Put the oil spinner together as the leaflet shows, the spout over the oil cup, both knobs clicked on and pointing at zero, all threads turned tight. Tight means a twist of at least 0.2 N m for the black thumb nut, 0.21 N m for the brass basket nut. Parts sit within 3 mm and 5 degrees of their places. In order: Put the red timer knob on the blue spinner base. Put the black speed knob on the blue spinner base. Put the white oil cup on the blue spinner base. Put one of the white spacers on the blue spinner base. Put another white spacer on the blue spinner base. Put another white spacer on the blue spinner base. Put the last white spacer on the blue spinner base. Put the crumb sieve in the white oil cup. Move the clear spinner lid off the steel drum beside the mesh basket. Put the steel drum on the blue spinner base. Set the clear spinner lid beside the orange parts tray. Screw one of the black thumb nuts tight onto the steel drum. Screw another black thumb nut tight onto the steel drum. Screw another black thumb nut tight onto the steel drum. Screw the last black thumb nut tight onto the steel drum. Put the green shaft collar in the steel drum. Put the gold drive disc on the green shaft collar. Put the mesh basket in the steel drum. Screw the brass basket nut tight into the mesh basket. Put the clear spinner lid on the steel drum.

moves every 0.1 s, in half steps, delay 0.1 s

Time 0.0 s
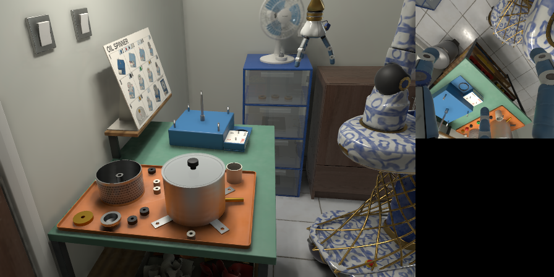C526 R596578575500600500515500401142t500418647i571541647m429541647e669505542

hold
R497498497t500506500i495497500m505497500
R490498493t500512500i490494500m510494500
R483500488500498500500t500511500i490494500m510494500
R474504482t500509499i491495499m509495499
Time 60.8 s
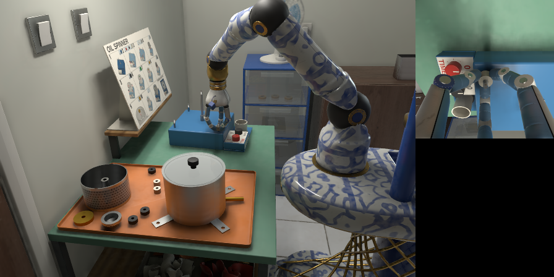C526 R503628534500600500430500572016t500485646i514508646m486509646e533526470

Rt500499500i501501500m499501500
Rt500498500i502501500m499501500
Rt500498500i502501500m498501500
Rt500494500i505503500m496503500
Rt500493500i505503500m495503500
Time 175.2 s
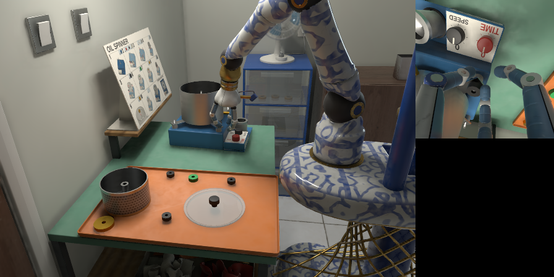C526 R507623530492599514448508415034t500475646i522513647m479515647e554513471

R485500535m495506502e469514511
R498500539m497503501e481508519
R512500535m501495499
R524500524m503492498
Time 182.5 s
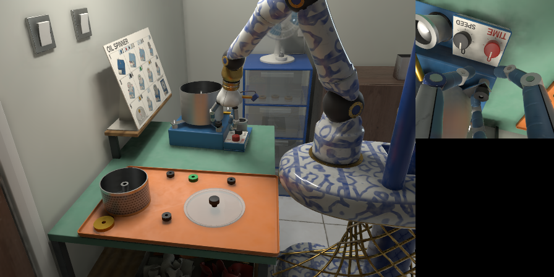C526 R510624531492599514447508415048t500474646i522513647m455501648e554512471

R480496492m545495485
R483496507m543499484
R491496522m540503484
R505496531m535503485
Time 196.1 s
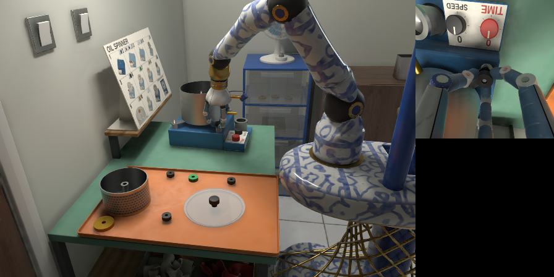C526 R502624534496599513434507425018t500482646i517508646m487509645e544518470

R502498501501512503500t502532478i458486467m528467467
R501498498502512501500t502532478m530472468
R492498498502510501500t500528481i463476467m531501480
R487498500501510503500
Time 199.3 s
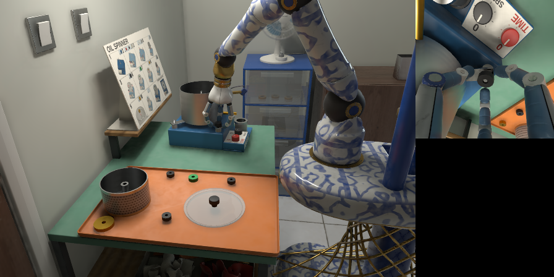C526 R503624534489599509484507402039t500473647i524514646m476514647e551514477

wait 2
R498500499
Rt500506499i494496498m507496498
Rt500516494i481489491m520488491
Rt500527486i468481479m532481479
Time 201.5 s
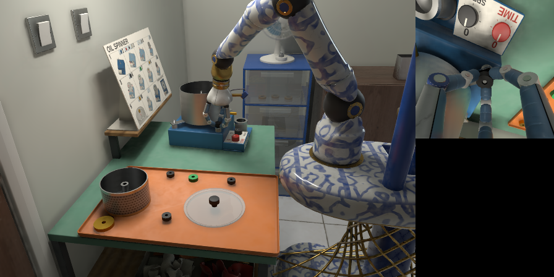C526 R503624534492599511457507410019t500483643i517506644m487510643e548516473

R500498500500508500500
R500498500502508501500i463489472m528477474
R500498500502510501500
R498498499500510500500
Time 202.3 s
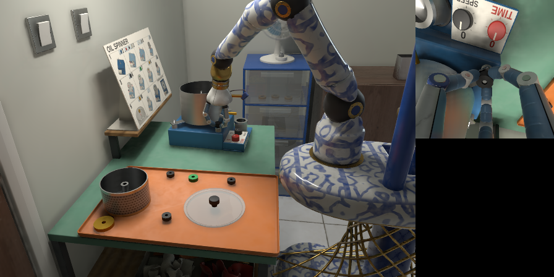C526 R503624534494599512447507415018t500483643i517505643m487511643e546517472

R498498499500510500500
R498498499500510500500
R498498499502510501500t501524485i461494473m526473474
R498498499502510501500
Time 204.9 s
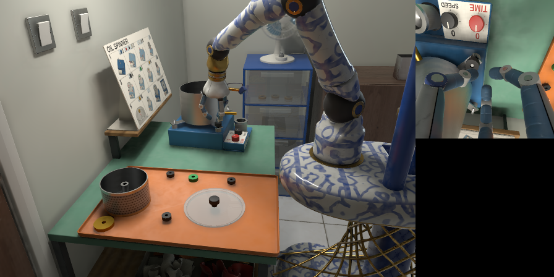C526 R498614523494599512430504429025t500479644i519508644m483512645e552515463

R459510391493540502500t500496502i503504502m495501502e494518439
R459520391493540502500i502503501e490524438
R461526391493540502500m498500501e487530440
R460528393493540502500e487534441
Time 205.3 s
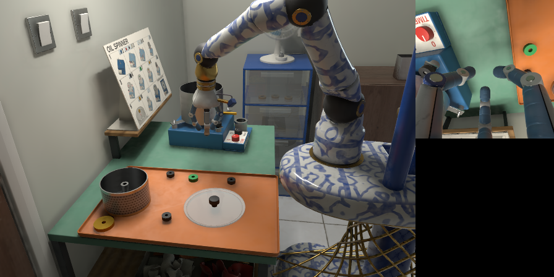C526 R489617500496600509412501452034t500475646i522512646m479513646e550520449

R458528393493540502500t500499500i501501500m499500500e486536443
R458528393493540502500e486538443
R461528391494540500500e488542446
R461528391494538500500e487544448
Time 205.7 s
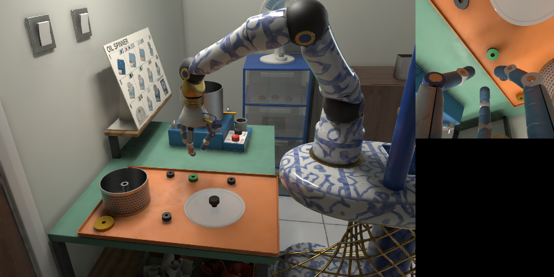C526 R480623477498600507402499481035t500474646i522513646m478513646e547528437

R460530393493538502500e488548452
R459530395493540502500e487550456
R459530395494540500500e485552460
R459530395494540500500e484552464
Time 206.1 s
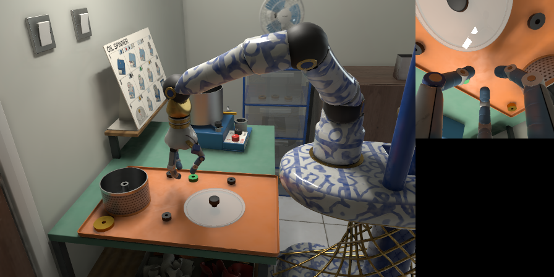C526 R471629454499600504400499510036t500474646i523513646m478513646e544539427

R461532398494538500500e482552469
R464532407494534500500e482550476
R472528428496526501500e486542483
R480524450496518501500e491532489
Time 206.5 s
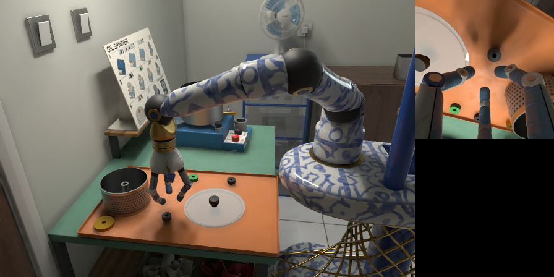C526 R464635435501600501406500534036t500474646i523513646m478513646e541550421

R491512476497510501500e495514496
R495504494e498502499
hold
hold
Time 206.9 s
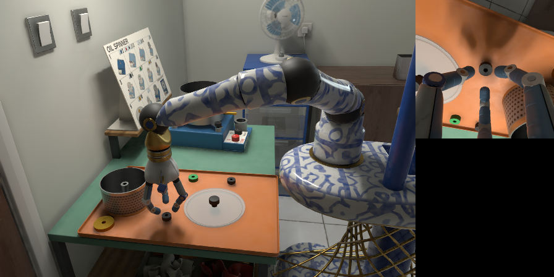C526 R463637432500600500407500538036t500474646i523513646m478513646e540552420

hold
hold
R500510500
R498520499
R497530501
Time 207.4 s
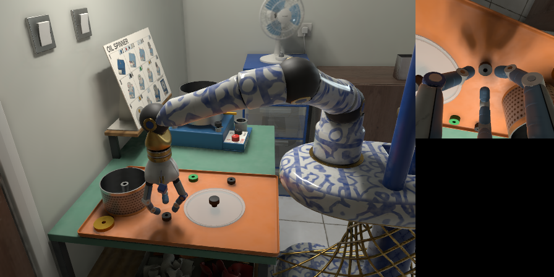C526 R463638432500600500407500538036t500474646i523513646m478513646e539553420

R499534502t500502500i498499500m502499500
R499528502t500504500i496498500m504498500
R500520500
R500510500t500504500i496498500m504498500
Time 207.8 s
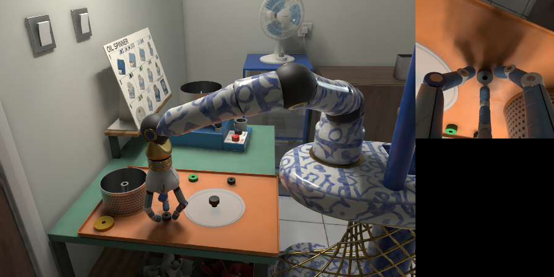C526 R462644432500600500407500538031t500477646i520512646m480512647e538555420

R500504500t500504500i496498500m504497500
Rt500504500i496498500m504497500
Rt500499500i501500500m504497500
Rt500501500i499499500m501499500
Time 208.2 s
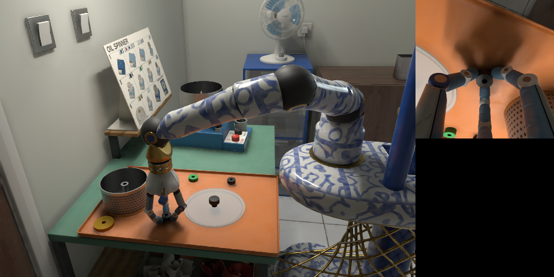C526 R462645432500600500407500538023t500480647i517510647m483510647e538556420

Rt500505498i494496497m506497497
R502498501t500509497i488494495m511494494
R501482504t500511495i486492493m514492492
R500464515
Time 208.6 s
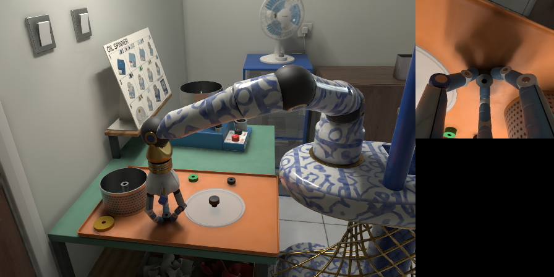C526 R462645432500600500407500538021t500481646i516509646m485509646e538555420

R498448539500502500500e502474515
R496438566t500506497i492495496m508494496e497468524
R497440591501504498500e489468534
R496446606501504498500t500508497i490494495m509494495e481470542
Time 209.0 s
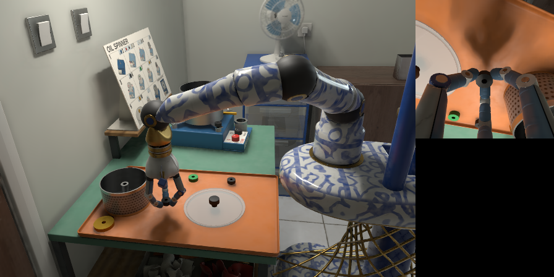C526 R462634442500600500408500539021t500481646i516509646m485509646e538548425

R496456614501504498500t500510496i489494494m510493494e477474547
R497462618501506496500t500508496i490495495m509494495e474480550
R497466618t500507497i492495496m507495496e471486552
R497470618503504499500e471490554
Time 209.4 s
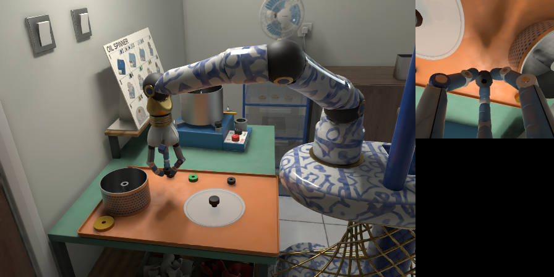C526 R462625466502600500409501542020t500481646i516509646m485509646e532543436

R496472620503506499500e469494558
R496474620503506499500e466500561
R496476620503504499500
R496478620503504499500
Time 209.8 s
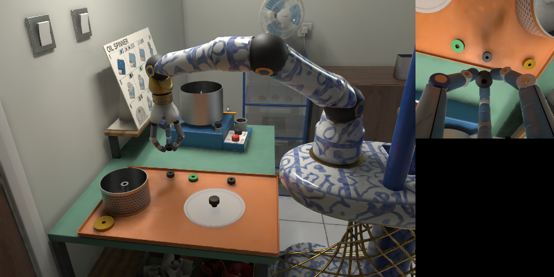C526 R461619492503600501411502545021t500481646i516509646m485509646e526543449

R496478620501506498500
R496480620503506499500e467516578
R496480620503504499500e471520581
R497480618503504499500e474522588
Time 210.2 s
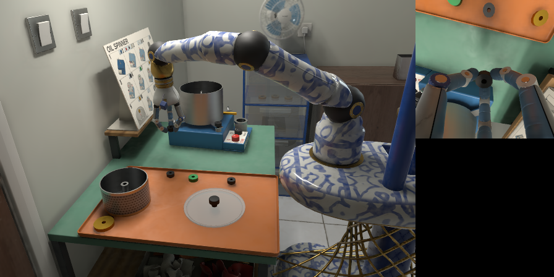C526 R460614517504600502413503548021t500481646i516509646m485509646e519546466

R497484616502504501500t500509497i491494496m509494496e480524590
R498488606502504501500t500510496i489493494m510493495
R498494581t500511495i488493493m511492494
R499502556500502500500
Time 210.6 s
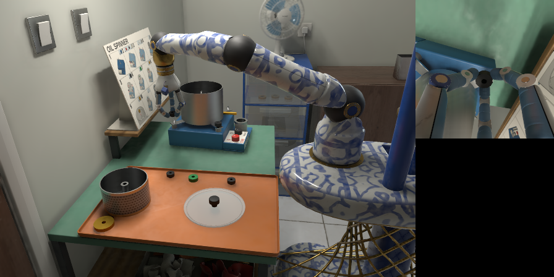C526 R460611541506600503414503551020t500481646i516509646m485509646e516551485

R499502529
Ri489492494m512493494
hold
hold
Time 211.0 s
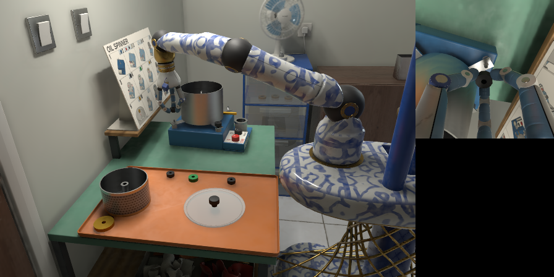C526 R460612546506600502414504551020t500481646i515509645m485509646e516552489

R500512500
R498524499
R497532501
R497534501
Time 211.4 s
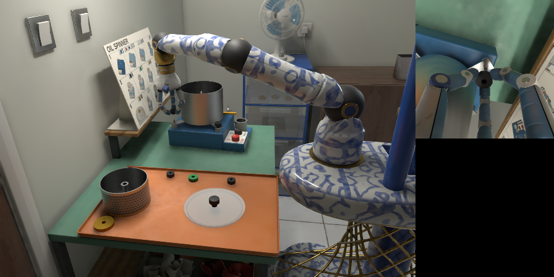C526 R460615546506600502414503551020t500481646i515509646m485509646e515554488

R499530502
R500524500
hold
R500504500
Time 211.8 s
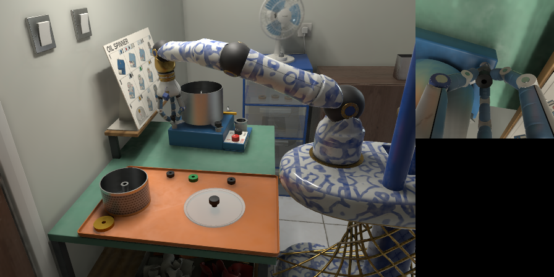C526 R460621546506600502414504551020t500481646i515509646m485509646e514555488

hold
hold
R501504498m511492494
R500508500
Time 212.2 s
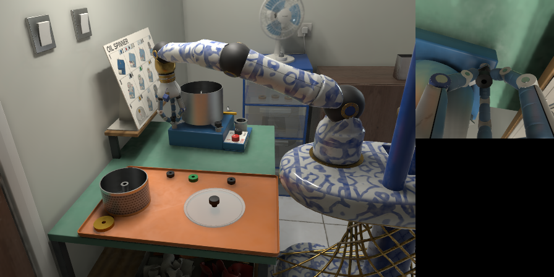C526 R460621546505600503414503551020t500481646i515509646m485509646e514555488

R500508500
Rt500509496i492493496m509493496
Rt499511495i491493495m511493495
Ri490492495m512492494
Rt500509496i492494496m509494495
Rt500503499i497498499m503498499
R501500498t500499500i501500500m499500500
Rt500499500i501501500m499501500
Rt500498500i502501500m499501500
Rt500498500i502501500m498501500
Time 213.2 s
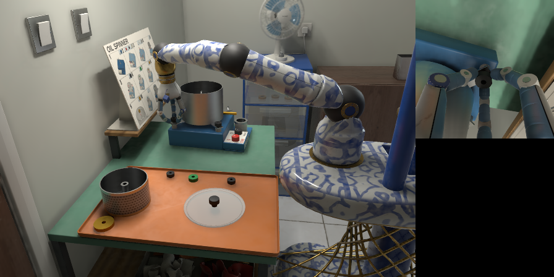C526 R460622546506600503414503551026t500478646i517510645m482510647e514555488

Rt500496500i503501500m497501500
R500500500t500498500
Ri502501500m497502500
Rt500499500i502501501
Ri502501501
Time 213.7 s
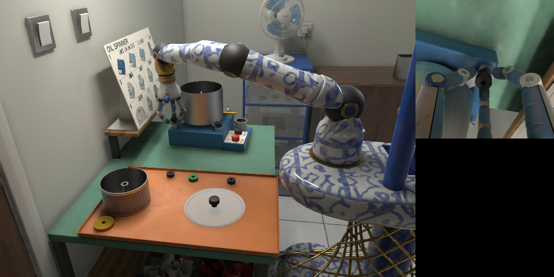C526 R460622546506600503414503551031t500476646i520511646m479512647e514556487

R501498503504500493500i502501501
R504498499509500486500
R515500486508500488500
R529502469504500493500e500488446
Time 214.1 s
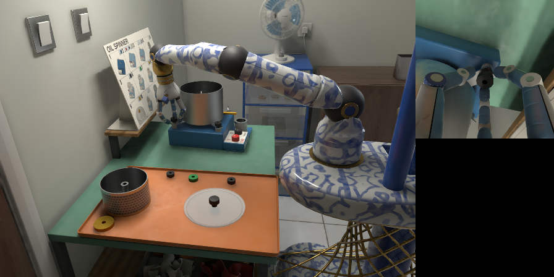C526 R461622545512599507415507552034t500475646i521512647m478512647e513557486

R526500462
R513500466
R495500469
R481500475
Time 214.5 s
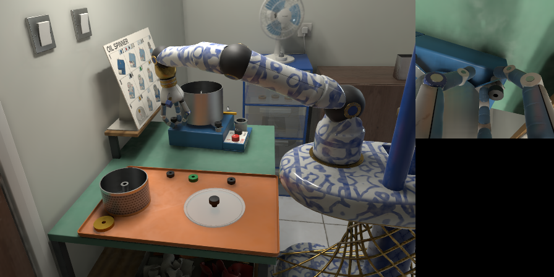C526 R464622538513599507415508552035t500475646i521512647m476512647e514554477

R465500485m503501499
R458500495500500500500m506502499
R456502507
R462502520m509514501
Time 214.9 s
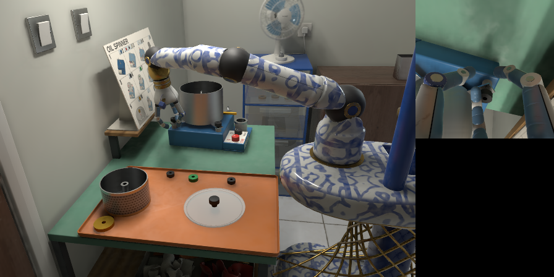C526 R457622536514599508415508553032t500475646i521512647m478498643e512559482

R484506533m502517503
R503506537m496514504
R521502527m497508502
R533500516m497504501
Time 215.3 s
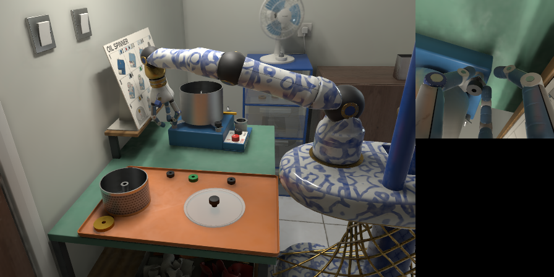C526 R457623543514599508415508552034t500475646i521512647m481517646e512561488

R539498502
R539498489m497497500e506476454
R530498478m498493500
R514500469m501490499
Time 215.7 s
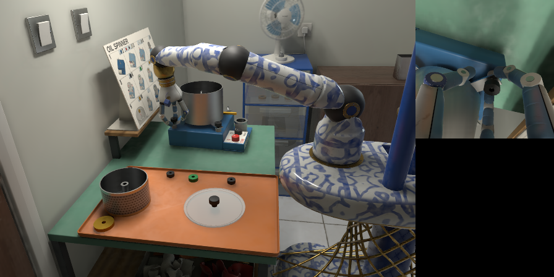C526 R464623541513599507415507552039t500475646i521512647m475521648e514555479

R496500467m505492499
R479500473m506493498
R465500485m506496499
R458500495m506499499
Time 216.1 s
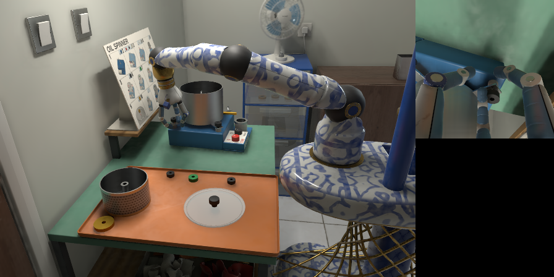C526 R462622536514599508415508553035t500475646i521512647m473505646e513556477

R458500508m508505499
R466504523m505512501
R485506533m500512502
R504504535m496510503
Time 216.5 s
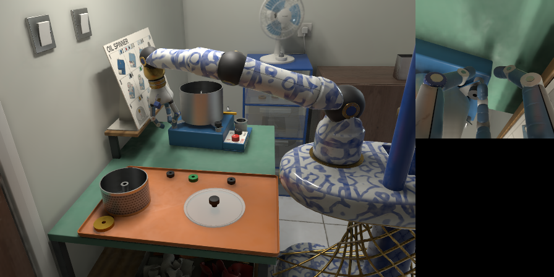C526 R455623540514599508415508552030t500475646i521512647m484510645e512561487

R521500526m495505502
R533500516m494503502
R539498502m495501501
R541498490m496499501
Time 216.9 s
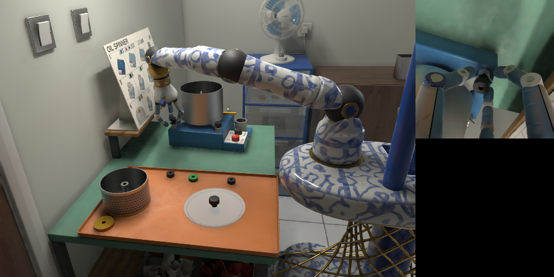C526 R461623543513599507415507552037t500475646i521512647m478521647e513557484

R531498476m499495500e505480456
R514500469m502493499e502492461
R495500469m502492499
R479500474m504493498
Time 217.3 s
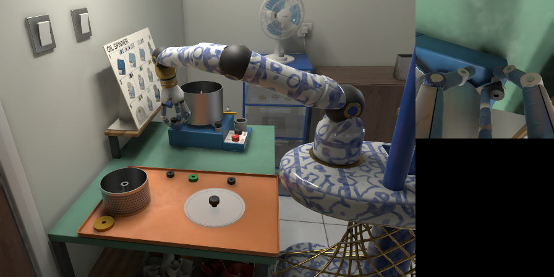C526 R464623538513599507415507552037t500475646i521512647m473514648e514554477

R465500485m505496498
R456500495m507498498
R460502508
R468504521m503509502
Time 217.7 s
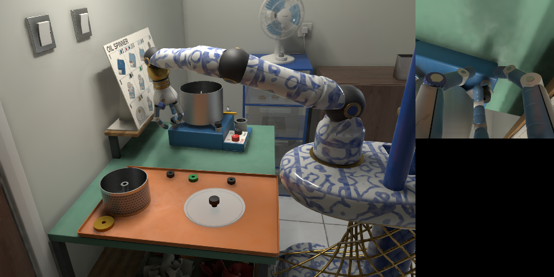C526 R457622536514599508415508552031t500475646i521512647m479500643e512559482

R486504531m499511504
R502504534m496512504
R520504529m493512505
R536502520m492509504
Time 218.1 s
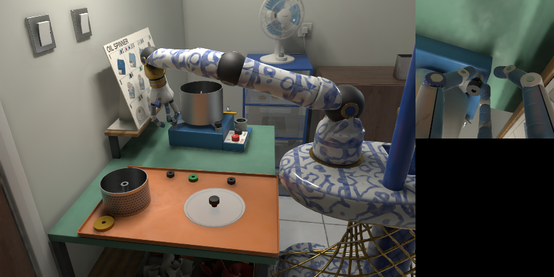C526 R457623542514599508415508552031t500475646i521512647m484514645e512561487

R542500505m491506503
R540500492m493501502
R528500477m497497500
R516500469m501494499e502490461
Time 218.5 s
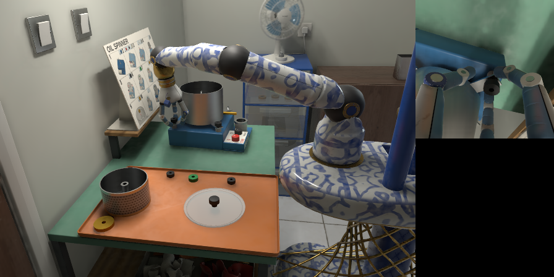C526 R464623541513599508415507552043t500475646i521512647m472528649e514555480

R499500468m505488498
R482500469m510481497
R469500478m516477495
R460500487m524475493
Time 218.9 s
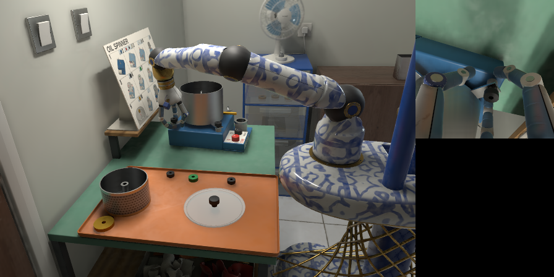C526 R461623538514599508415507552050t500475646i521512647m457526650e513556478

R460500500m529476491
R468498509m535478489
R484498516m537479487
R502498520m533481485
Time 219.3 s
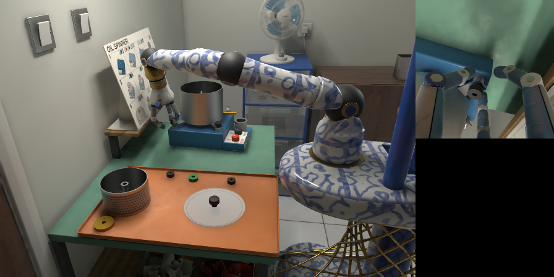C526 R455623540514599508415508552033t500475646i521512647m478511646e512562487

R523498522m520487488
R533500516m508494495
R526500510m497497501
Rm489500507
